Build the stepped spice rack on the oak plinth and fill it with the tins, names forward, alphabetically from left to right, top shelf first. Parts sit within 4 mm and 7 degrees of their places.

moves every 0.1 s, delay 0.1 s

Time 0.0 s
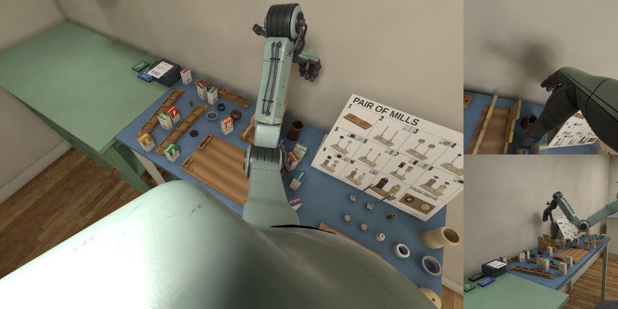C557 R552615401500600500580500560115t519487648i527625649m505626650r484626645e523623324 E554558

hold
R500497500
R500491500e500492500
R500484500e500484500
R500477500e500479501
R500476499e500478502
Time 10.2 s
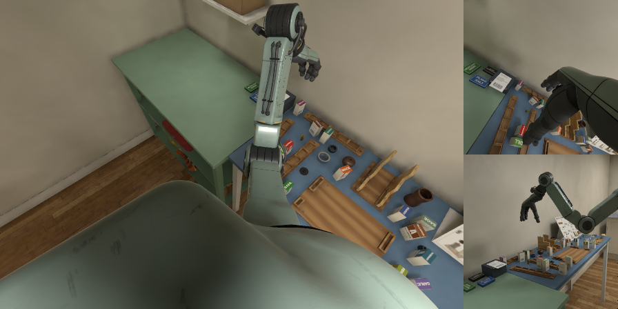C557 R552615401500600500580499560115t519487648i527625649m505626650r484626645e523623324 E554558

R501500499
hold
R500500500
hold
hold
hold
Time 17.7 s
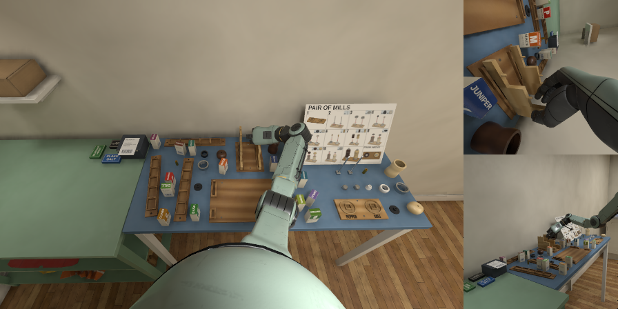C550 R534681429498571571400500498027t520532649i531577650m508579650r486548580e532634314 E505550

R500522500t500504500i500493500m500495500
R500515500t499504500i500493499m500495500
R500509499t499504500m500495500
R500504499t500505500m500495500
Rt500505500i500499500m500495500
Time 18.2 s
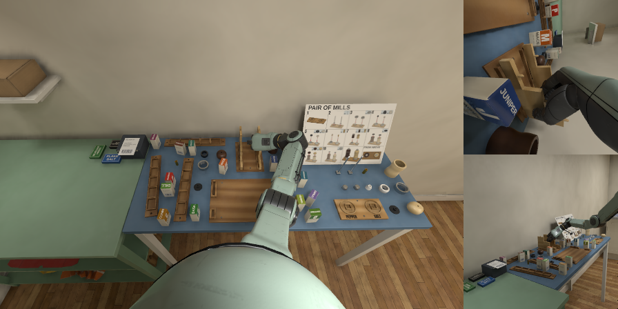C550 R534690429498571571400500498012t519538649i531568650m508571650r486548580e532633314 E505550

Rt500505500
Rt500505499i499498500m500498499
Rt502516494i498492497m499493496r500500497
Rt503524490i497487495m499489494r500500496
R500499500t502519493i498489496m499491496
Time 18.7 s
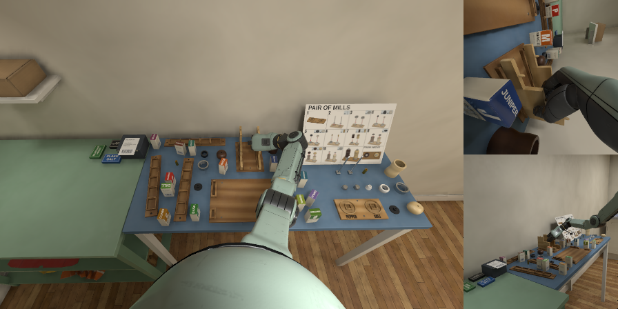C550 R534690428498571571400500498005t519543648i530567650m508567649r486549577e532633314 E505550

R500496500m500491496r500500497
R500486499r500500497
R501476497t502517494r500500497
R503472489t502516495i498491497m499492497r500501497
R504472480t502515495r500501497
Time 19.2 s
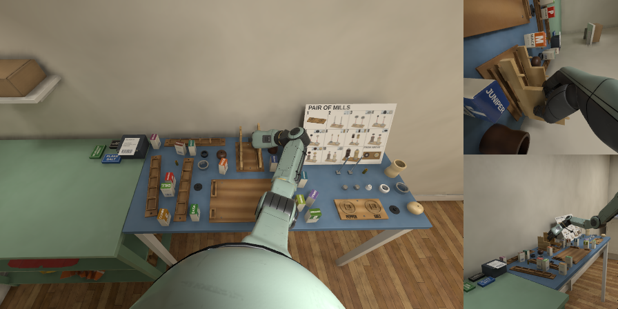C550 R535681426498571571400500498005t519543648i530567650m508567649r486549573e532636311 E505550

R506473472m499493497r500501497
R509474464t501514496i499492497r500501497
R512478458t501513496m500494497r500501497
R514482455t501512496i499493497m500495497r500501498
R516487454m500495498r500501499
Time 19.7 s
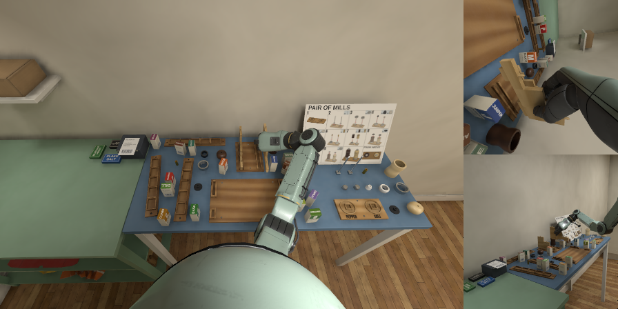C550 R540668406499570571400500498005t519542648i531566650m508567649r486551568e532647297 E505550

R517491454t501511497i499494498
R518495454t501512497
R519500454t501513496i499493497m499494497
R520507455
R521514457t501511497i499494498
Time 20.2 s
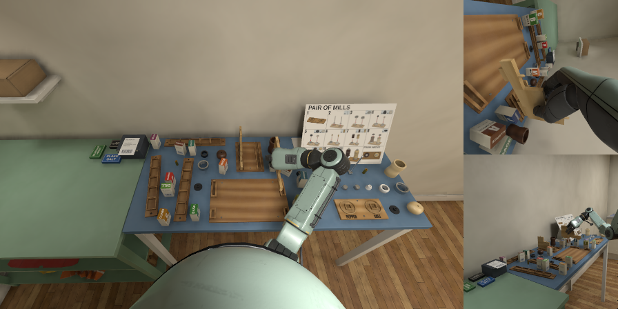C550 R551666380498570571400500498005t519543648i531566650m508567650r486551568e532654282 E505550

R519523463
R516533471
R511536481
R505531491t501510497m500496498
R501520498
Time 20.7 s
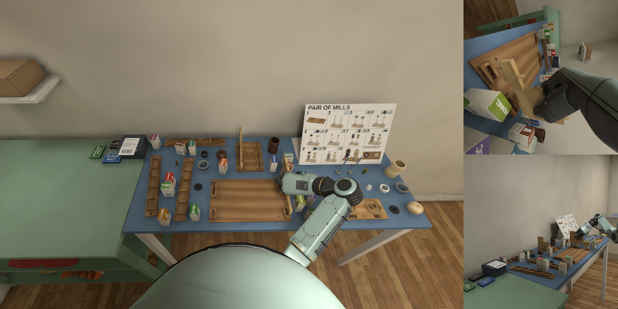C550 R558682367498570571400499498006t519542649i531566650m508567650r486551568e530658272 E505550

R500509499
Rt501509497i498495498
R500499500
hold
Rt501511497i499494498m499495498
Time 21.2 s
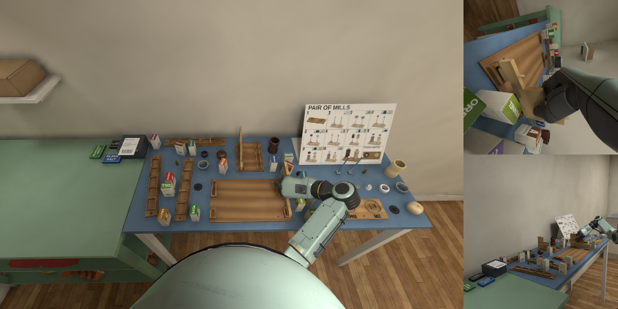C550 R558684367498571571400500498006t519542648i530566650m508567649r486551568e530658272 E505550

Rt502513496i499493497
Rm499494497
Ri499492497
Rt502514496
Rt502515495i498491497m500493497
R500501500500500501500
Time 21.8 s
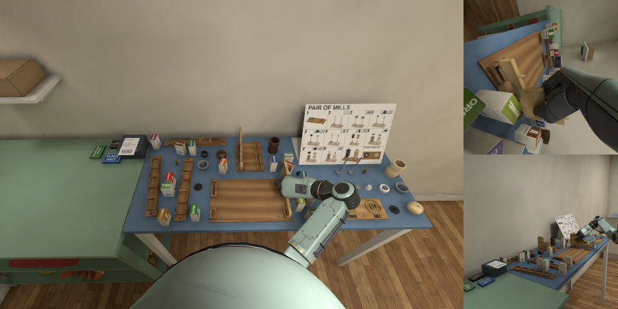C550 R558684367498571571400500498005t519542648i531566650m508567649r486551568e530658272 E505550

R500502500500499503500
R500503500500499503500t502514496i498492497m499494498
R500504499
R500504500
R499504500t501513496i499492497
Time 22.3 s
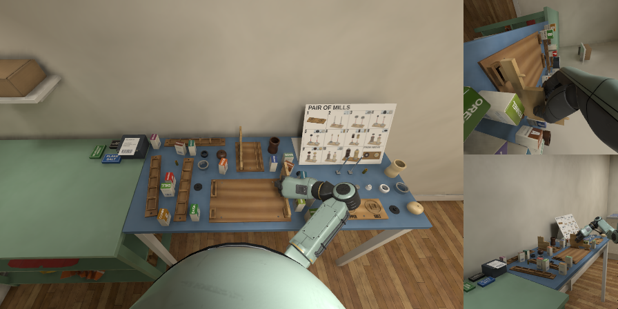C550 R558686367495571571400496497005t519542648i530566650m507567650r486551568e531658272 E505550

R499504500t501512497m500495498
R500505500t501511497i499493498
R500505500t501510497i499494498m500496498
R500505499
R500504499t501508498i499495498
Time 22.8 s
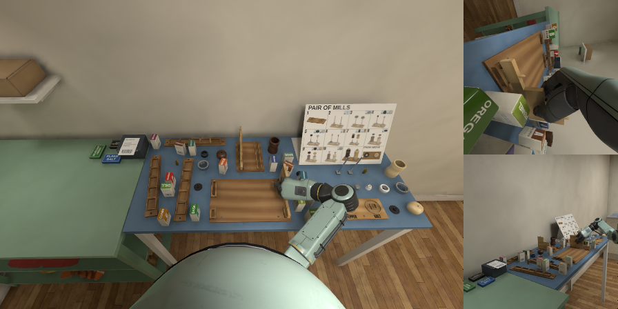C550 R558689367495571571400496497006t519542649i531566650m508567650r486551568e530658272 E505550

R500503500m500497498
Rm500497499
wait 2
Rt501505499i499497499m500498499
Rt500501500i500499500m500500499
Rt500499500i500501500m500501500
hold
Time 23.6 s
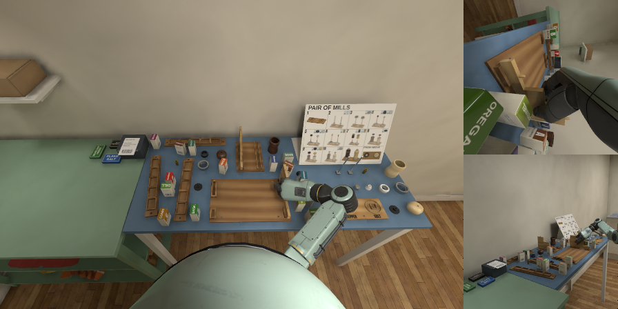C550 R558690367495570571400496497008t519540649i531567650m508568650r486551568e530658272 E505550

Rt500499500i500501500m500501500
Rt500499500i500501500m500502500
Rt500495500i500505500m500505500
Rt501493500i500510500m500509500r500498505
Rt501491500i500512500m500511500r500497508
Rt501490500i500512500m500511500r500497508
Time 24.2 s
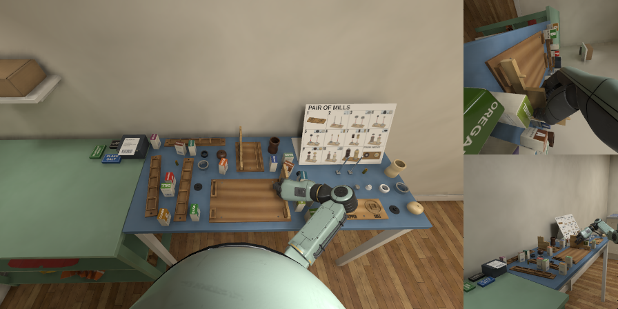C550 R558690367495571571400496497018t519536649i531572650m508573650r486551569e530658272 E505550

Rt500492499i500510500m500510500r500499507
Rm500506500
Rt500498500
hold
Rr500500501
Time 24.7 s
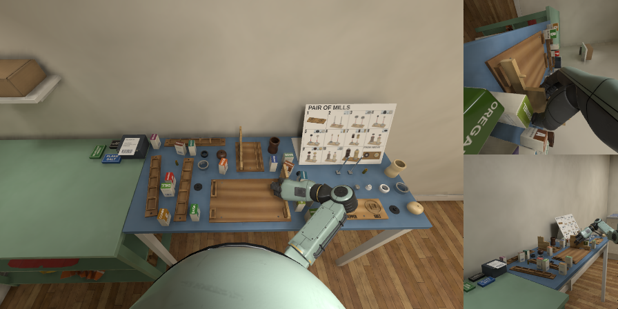C550 R558690367495571571400496497042t519525649i531586650m508587650r486548579e530658272 E505550

hold
R500499500
hold
R500499500
R500499500
R500492500
R500478500
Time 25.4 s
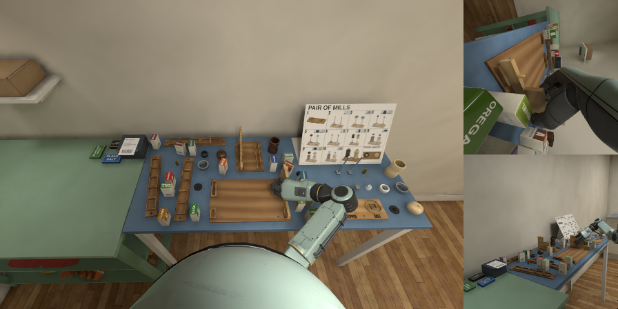C550 R558688367495571571400496497042t519525649i531586650m508587650r486548580e530658272 E505550

R500464500
R500454500
R499454501
R497460503
R490470511
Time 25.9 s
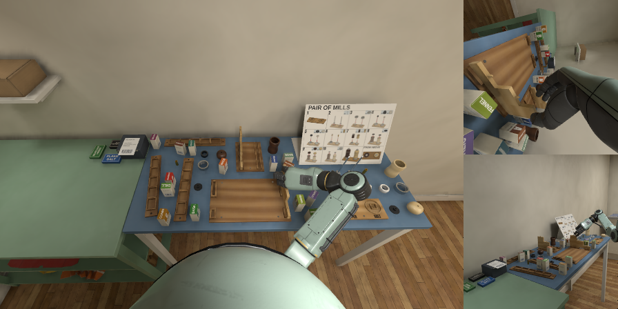C550 R558668367496571571400497497042t519525649i531586650m508587650r486548580e533656275 E505550

R478482523500500499500
R469492533
R466498538501500499500
R467501539501500499500
R467502539501500499500
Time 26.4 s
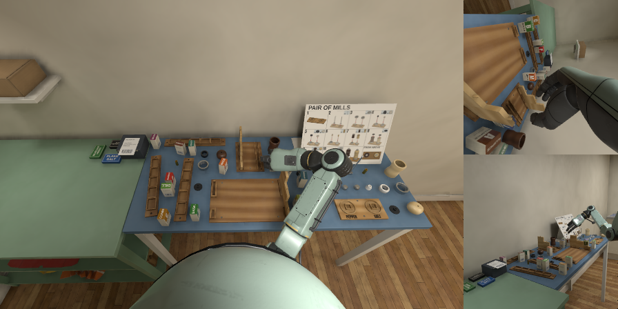C550 R542661384497571570400499497042t519525649i531586650m508587650r486548580e530654285 E505550

R468503540
R469504541
R470504541500500499500
R471504542
R472504543
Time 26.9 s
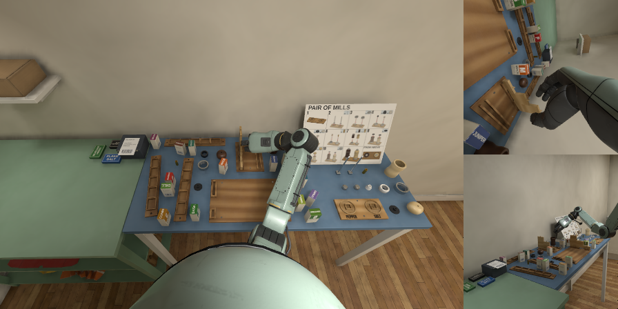C550 R524663407498571570400500497042t519525649i531586650m508587650r486548580e525649297 E505550

R473505543
R475507541
R479509535501501500500
R486512526
R494516512
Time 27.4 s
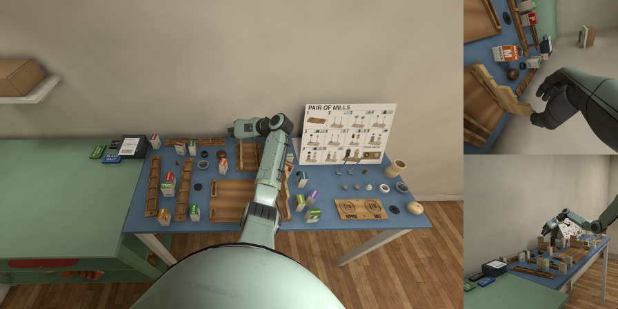C550 R512666426499571570400500498042t519525649i531586650m508587650r486548580e521641309 E505550

R500515502
R501509499
hold
hold
R500500500
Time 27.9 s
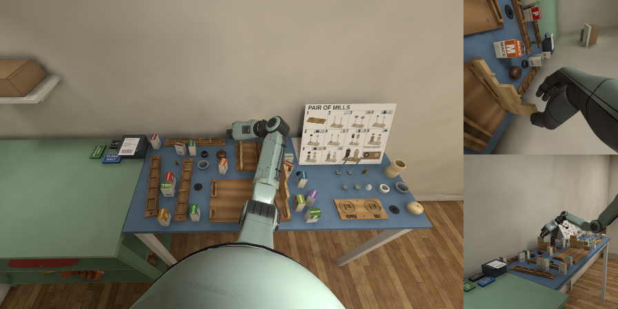C550 R511671428499571571400500498042t519525649i531586650m508587650r486548580e521641310 E505550

hold
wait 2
R500511500t500504500i500497500m500497500
R500522500t500506500i500495500m500495500
R500527499t500506500i500495500
R500527499t500505500i500495500m500495500
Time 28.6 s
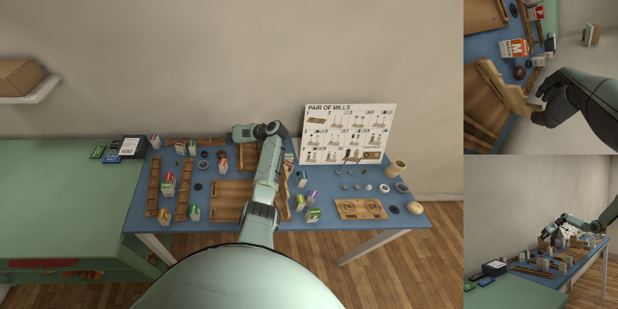C550 R511679428499571571400500498033t519530649i531582650m508582650r486548580e520641309 E505550

R500526499t500505500i500495500m500495500
R500522500t500505500i500495500m500495500
R500515500t500505500i500495500m500495500
R500509500t500505500i500495500m500495500
R500504500t500505500i500495500m500495500
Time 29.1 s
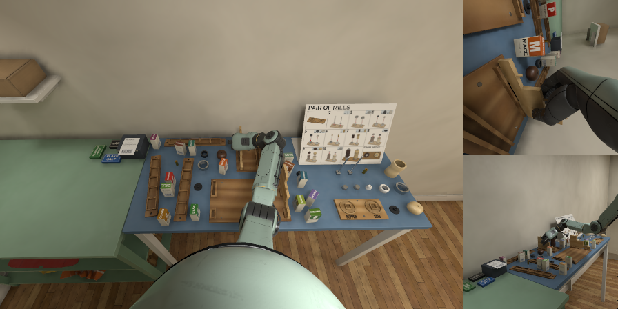C550 R511689428499571571400500498018t520538649i531575650m508575650r486548580e520641309 E505550

R500501500t500505500i500495500m500495500
Rt500505500i500495500m500495500
Rt500503499i500498499m500499499
Rt501513496i499494498m500494498r500501498
Rt502521492i498490496m499491495r500500496
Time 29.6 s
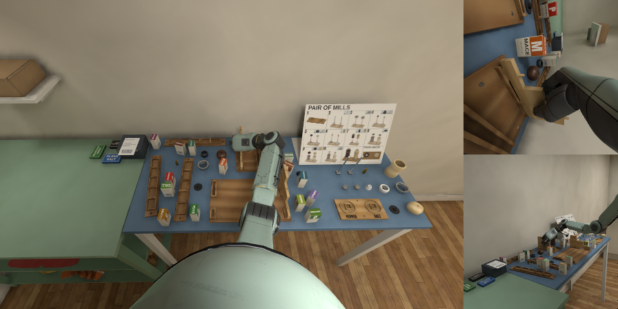C550 R512690428499571571400500498007t520544648i531569650m508570649r486548579e520641309 E505550

Rt502523491i498488496m499489495
Rr500500496
R500498500r500500497
R500496499t502521492r500500497
R499486499t502520492r500501497
